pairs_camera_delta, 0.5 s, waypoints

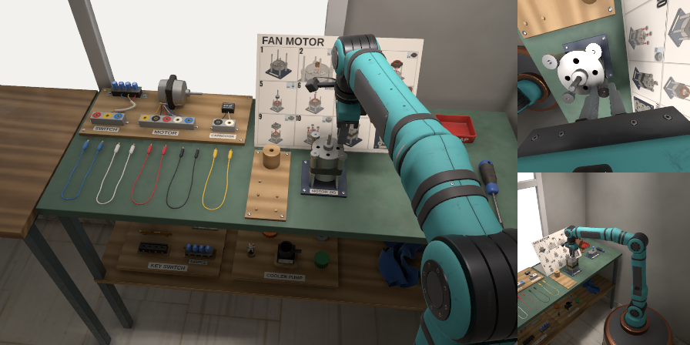R 203 -91 1084, 1 67 75, 8 -74 66, 19. Camera 882, -1 -67 -75

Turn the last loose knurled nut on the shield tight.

position x=+0 y=-1 z=+0 rotation rx=-0.7 ry=-31.2 rz=-35.1 grip=+11
